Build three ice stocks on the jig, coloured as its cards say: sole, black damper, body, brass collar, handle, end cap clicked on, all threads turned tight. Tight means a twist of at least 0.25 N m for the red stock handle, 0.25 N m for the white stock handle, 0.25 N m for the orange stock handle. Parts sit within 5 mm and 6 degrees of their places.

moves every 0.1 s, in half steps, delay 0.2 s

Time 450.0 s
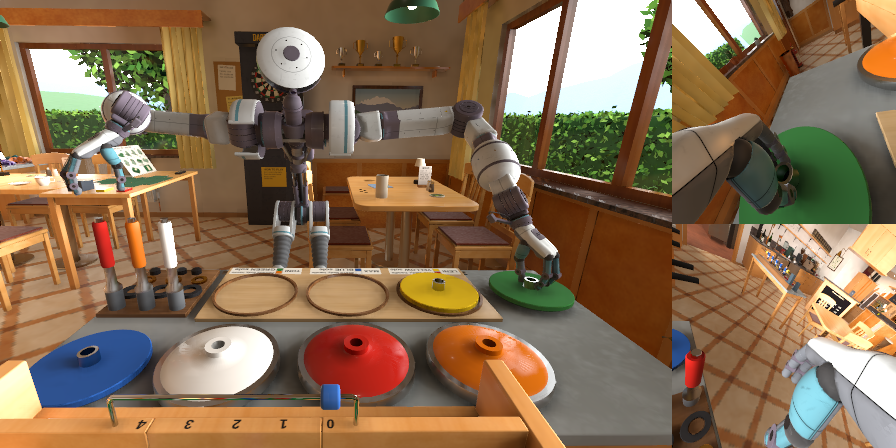C517 R321544487499600500419500442084t521506653i530610654m506610654e284495602 L648608470500600500444500583028t521470653i530419655m505423653e628489588

L418424494500504500500
L396450495501504502500
L390466493501504502500
L386484493501504502500
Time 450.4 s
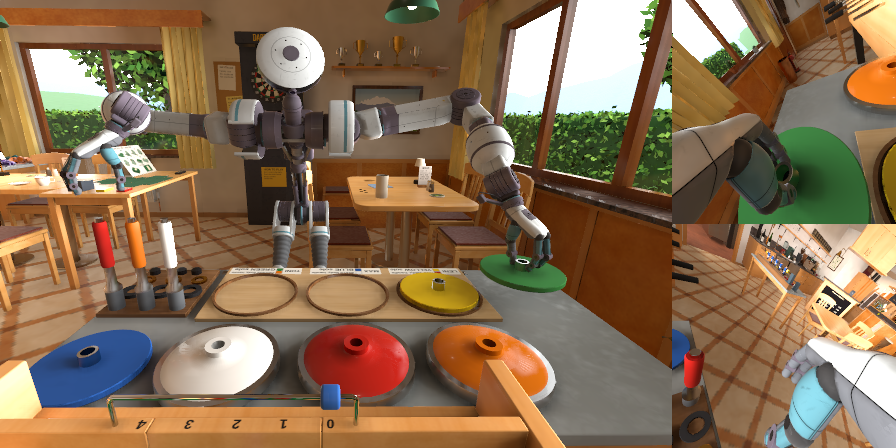C517 R321544487500600500419500442084t521506653i530610654m506610654e284495602 L634594469500600500446500584028t521469653i530419655m506423653e626479590

L385490492500504500500
L383496493500504500500
L383496493500504500500
L383498493501504502500
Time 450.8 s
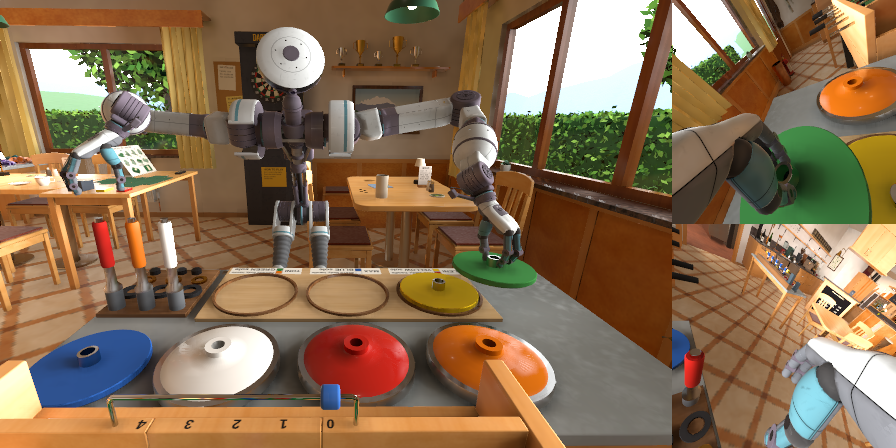C517 R321544487499600500419500442084t521506653i530610654m506610654e284495602 L610592468501600500449500586028t521469653i530419655m506423653e627484589

L383498493501506502500
L383498493
L384498494500504500500
L384498494500504500500
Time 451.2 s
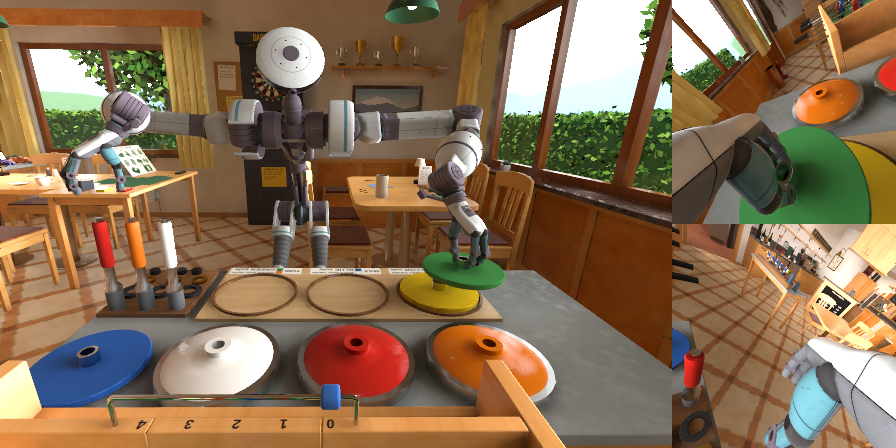C517 R321544487500600500419500442084t521506653i530610654m506610654e284495602 L587593467500600500451500587028t521469653i530419655m506423653e629500585

L385498492500506500500
L383498493t504475493i499520494e479626450
L383498493501504502500
L383498493501504502500
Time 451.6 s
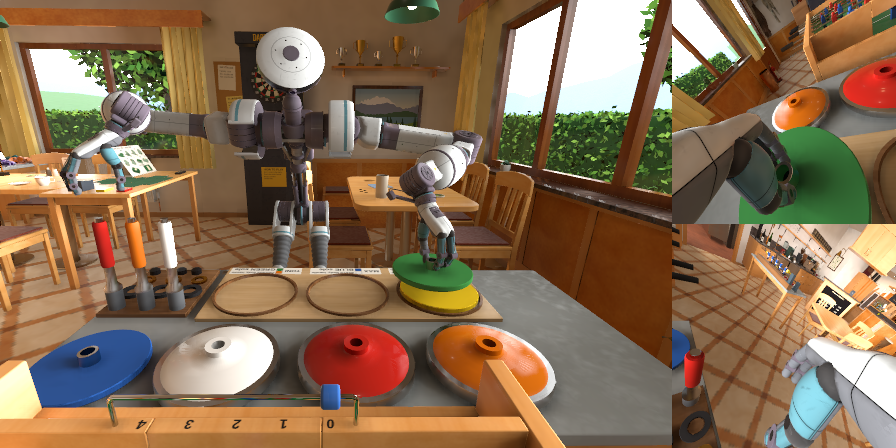C517 R321544487499600500419500442084t521506653i530610654m506610654e284495602 L564594466501600500454500589028t521469653i530419655m506423653e626526577

L383500493500504500500
L383498493500504500500
L383498493500506500500
L382498495e432588421
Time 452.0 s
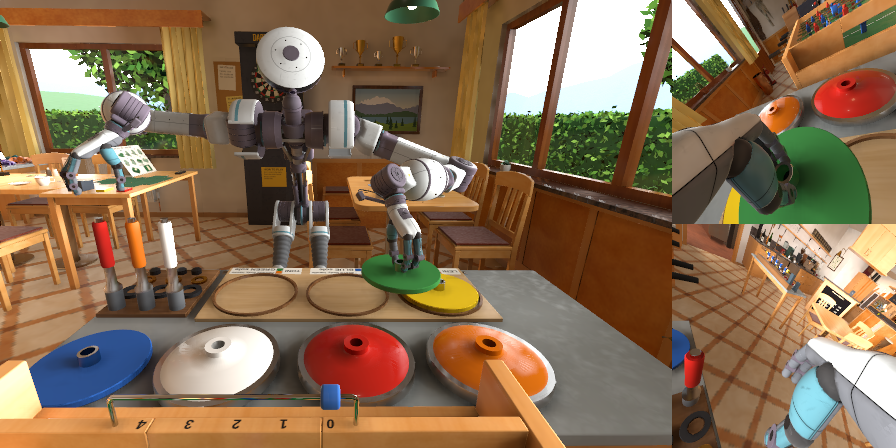C517 R321544487499600500419500442084t521506653i530610654m506610654e284495602 L540594464500600500456500590028t522469653i530419655m506423653e616550564

L384498494500504500500e426578418
L384498494500504500500e421572418
L384500494500504500500e415568419
L383498493500504500500e412560421
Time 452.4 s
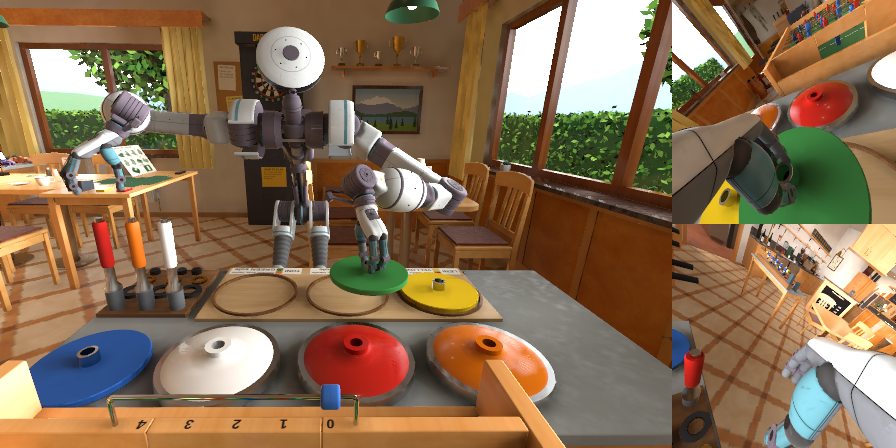C517 R321544487499600500419500442084t521506653i530610654m506610654e284495602 L517595463500600500458500591028t522469653i530419655m506423653e601567547

L385496492500504500500e405554423
L384496494500506500500e406546427
L387498495e404538432
L396496495500504500500e411530440
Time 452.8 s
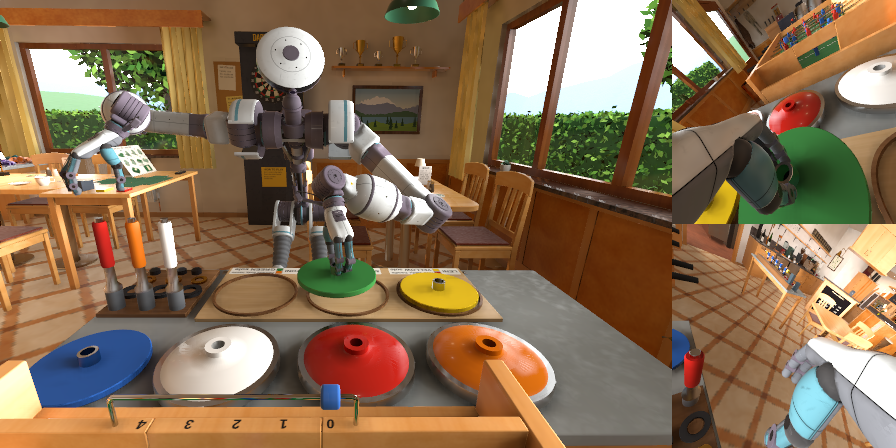C517 R321545487499600500419500442084t521506653i530610654m506610654e284495602 L493596461500600500461500592028t522469653i530419655m506423653e582579532

L407496495500504500500e421524450
L427496498500504500500e439516461
L446496498499504503500e456510475
L467496498e475504484
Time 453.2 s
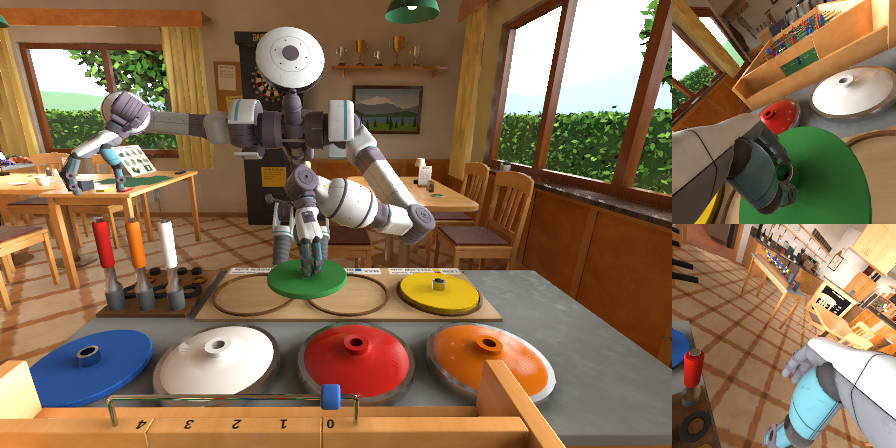C517 R320545487500600500419500442084t521506653i530610654m506610654e284495602 L474596460501600500464500593028t522469653i530419655m506423653e565584521

L479494500500502500500
L491494500500502500500
hold
hold
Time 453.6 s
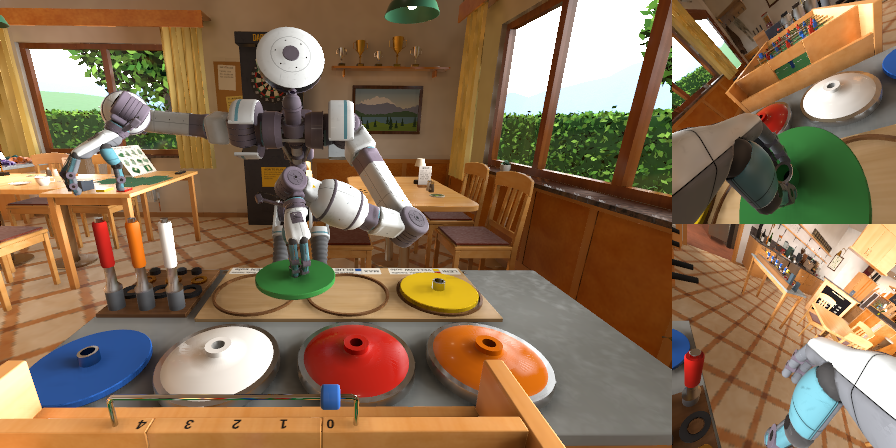C517 R320544487500600500419500442084t521506653i530610654m506610654e284495602 L469597460500600500465500594028t522469653i530419655m506423653e561585519

hold
Li500521493m500504499
hold
hold
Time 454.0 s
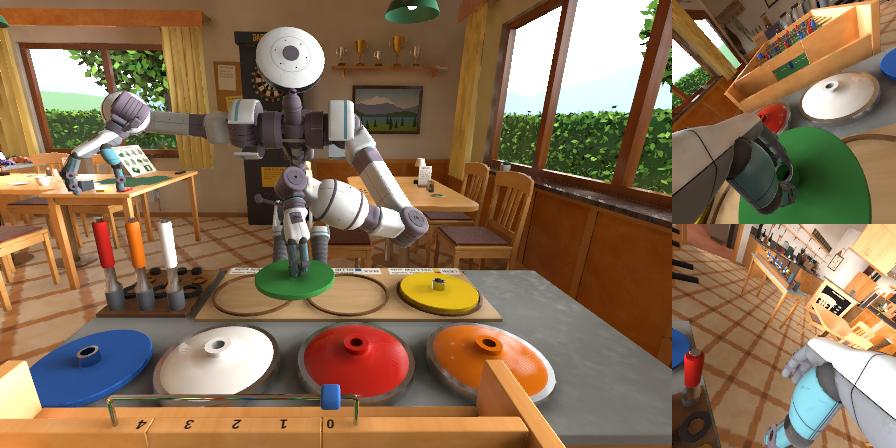C517 R320544487500600500419500442084t521506653i530610654m506610654e284495602 L469597460500600500465500594028t522469653i530419655m506423653e561585519

L489494504e494494490
L474496508e490484474
L456496511e488460450
L441498513e483438429
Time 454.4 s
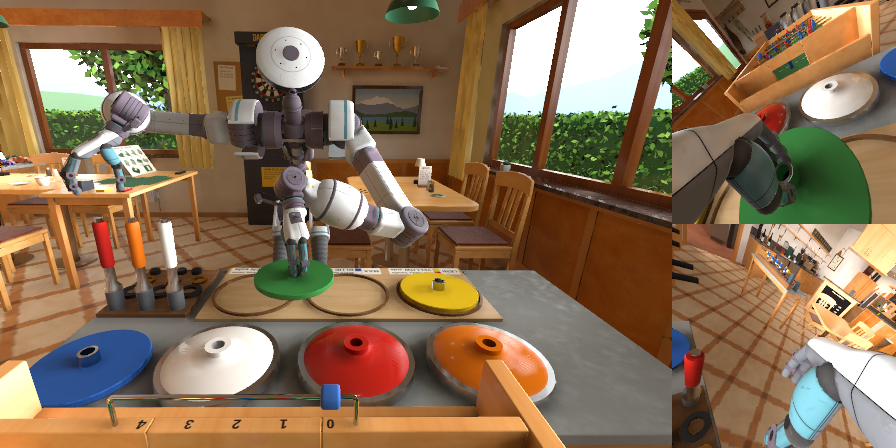C517 R321544487500600500419500442084t521506653i530610654m506610654e284495602 L467597461500600500465500594028t521469653i531419655m506423654e560584517

L425500517e471426416
L416508522500500500500e453430416
L414512523e439446429
L420518520500500500500e435466447
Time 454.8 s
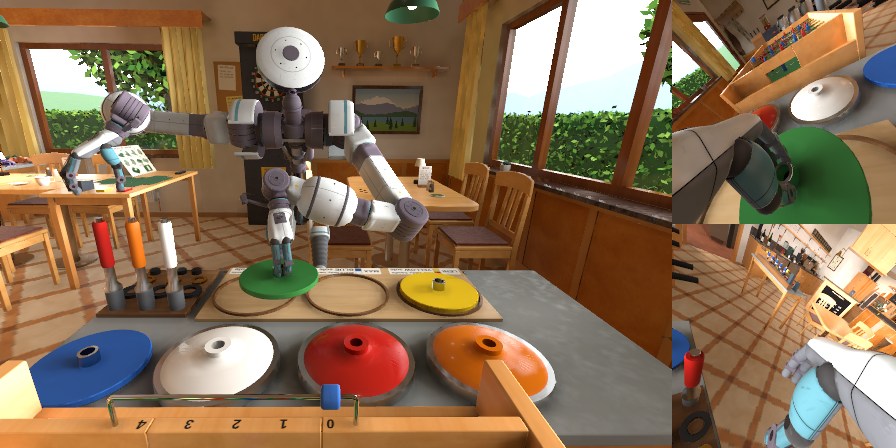C517 R321545487499600500419500442084t521506653i530610654m506610654e284495602 L452599464500600500465500594028t521469653i531419655m506423654e554571502

L435526516500500500500e445492472
L454530512e458510491
L476528507e479516503
L490522503e494512506
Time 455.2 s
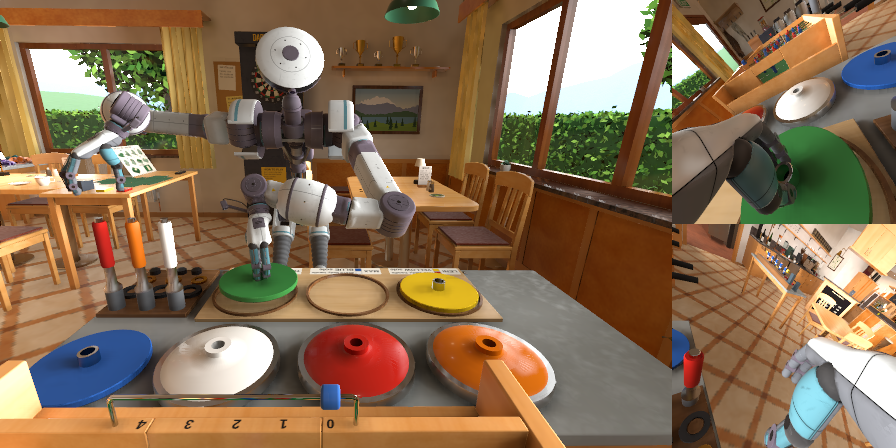C517 R320545487500600500419500442084t521506653i530610654m506610654e284495602 L439605467501600499465501594028t521469653i531419655m506423654e543568495

L499516503e503508505
L501510502498500501500e502504503
L500504500e503502501
L500506500t503481495i499516495m500504498e501502502
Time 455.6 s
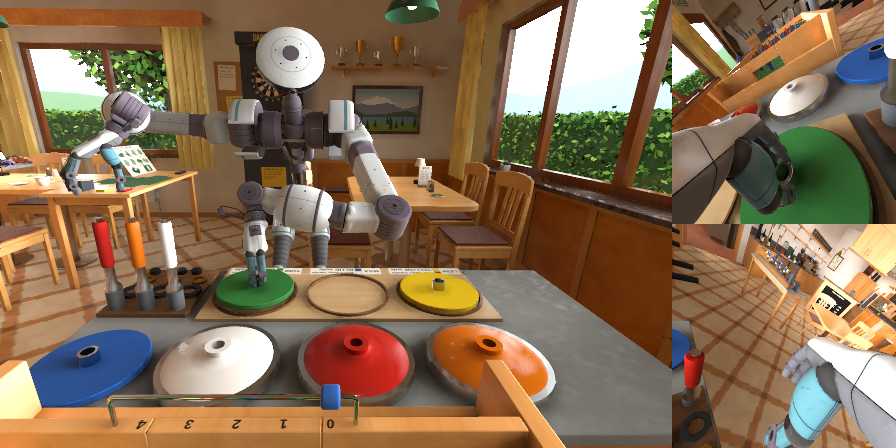C517 R321545487500600500419500442084t521506653i530610654m506610654e284495602 L438610468501600499465501594028t521469653i531419655m506423654e542570496

L500508500t501494499i499505499m500501500e501502502
L500508500t500501500i500499500m500499500
hold
L501498502i500499500m500499500
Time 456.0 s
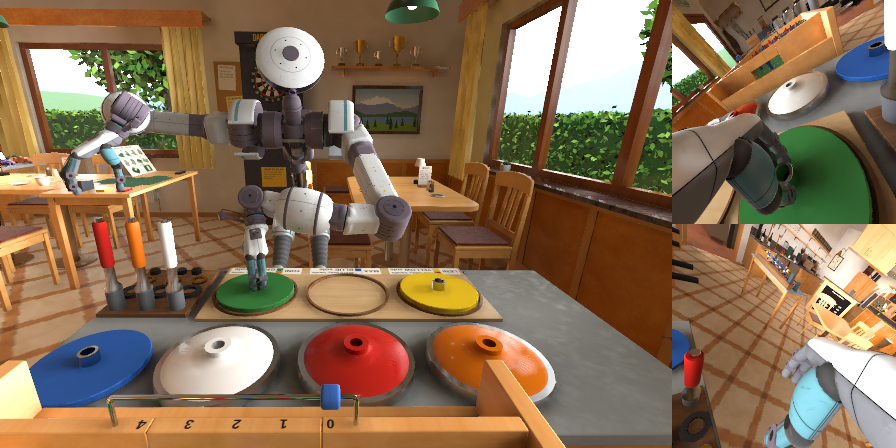C517 R320544487500600500419500442084t521506653i530610654m506610654e284495602 L437612468500600499465501594030t521471653i531418656m506422654e542571497

L501496502t500500499m500499500
Lt500503500i500498500m500497500
L500498500t500506500i500492499m500491500
Lt500508500i499489498m500488500
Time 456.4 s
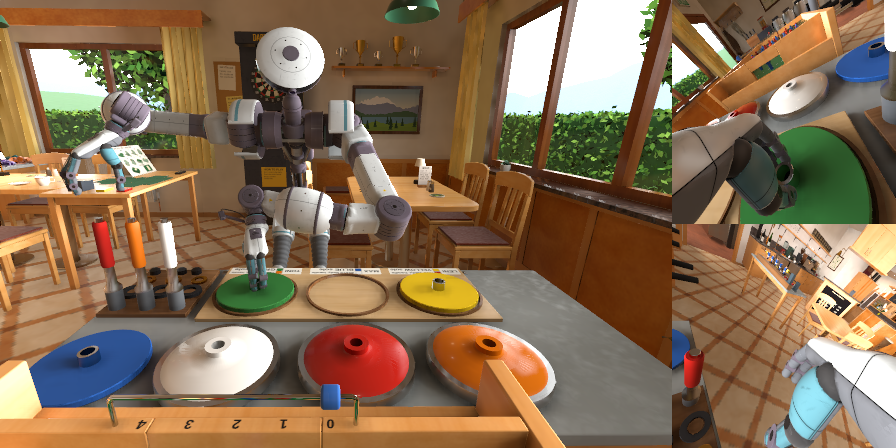C517 R320544487500600500419500442084t521506653i530610654m506610654e284495602 L437611468500600499465501594034t521472653i531416656m505420654e542570497

Lt500509500i499490499m500487500
Lt500505500m500491500
Lt501502500
L500498500t501499500
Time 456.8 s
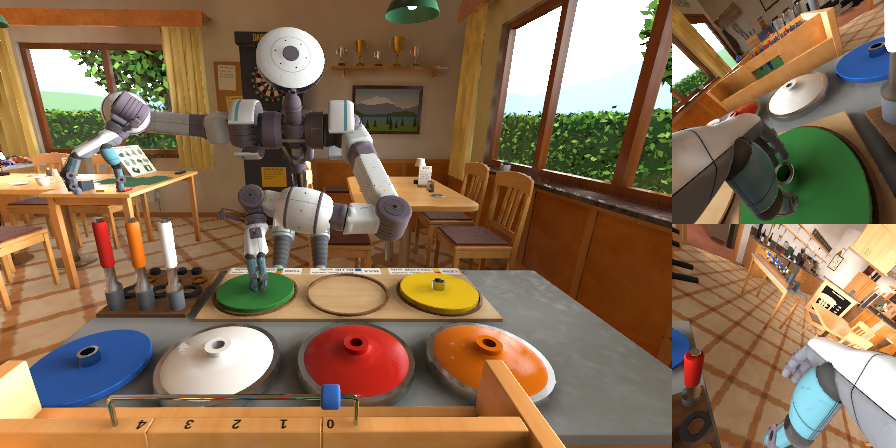C517 R320544487500600500419500442084t521506653i530610654m506610654e284495602 L437611468500600499465501594056t521481653i530405654m505405654e542570497

L500488500
L500474500t500499500
L499456498e495476482
L497440495e495444464
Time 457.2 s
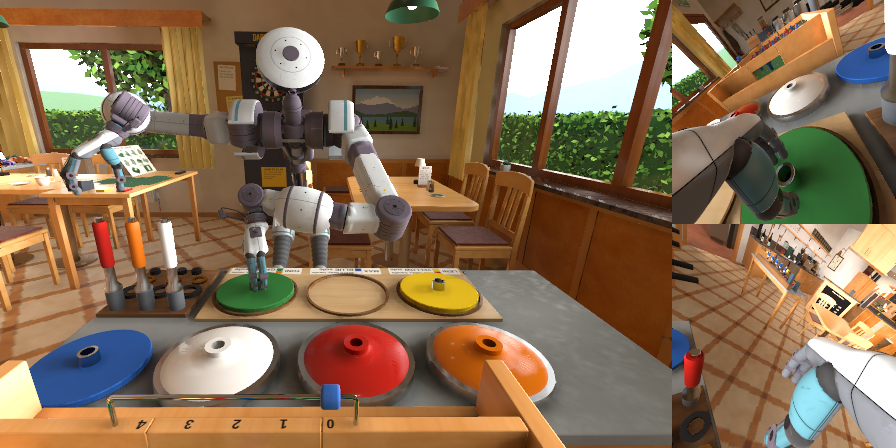C517 R320544487500600500419500442084t521506653i530610654m506610654e284495602 L438609468500600499465501594056t522481653i530404654m505404654e542570496

L496424489e496408445
L494412481e495384438
L490408466e492368438
L485412449e490354441
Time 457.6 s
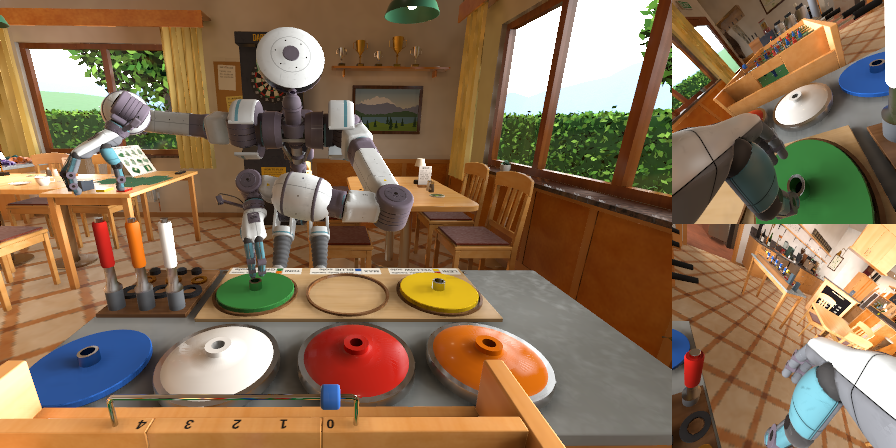C517 R320544487500600500419500442084t521506653i530610654m506610654e284495602 L437594466500600498465502594056t522480653i530404654m505404654e541554487

L479434427502506499500e490348450
L471456413502514499500e491358464
L463480406503522501500e488404479
L453492405501528502500e487452489
